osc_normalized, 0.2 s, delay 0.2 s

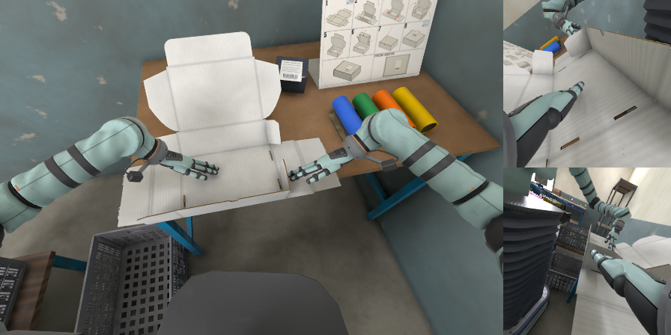R 403 -170 827, -39 12 -91, 4 99 11, 25, tips 47 87 62, 22 120 81, 4 129 85. L 417 194 803, -22 3 -97, -37 92 11, 25, tips 47 -87 63, 23 -121 81, 4 -129 85. Base. Head 2 50. Camera 140 2 1336, 53 2 -85, 3 -100 0

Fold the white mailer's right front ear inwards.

[-0.113, 0.145, -0.008, -0.084, 0.187, -0.017, 0.39, 0.000, 0.000, 0.000, 0.000, 0.000, 0.000, -0.001, -0.006, 0.002, 0.000, 0.002, 0.000, 0.000, 0.000, 0.000, 0.75, 0.000, 0.000, 0.000, 0.000, 0.000, 0.000, 0.000, 0.000, 0.000, 0.000, 0.000, 0.000, 0.000, 0.000]
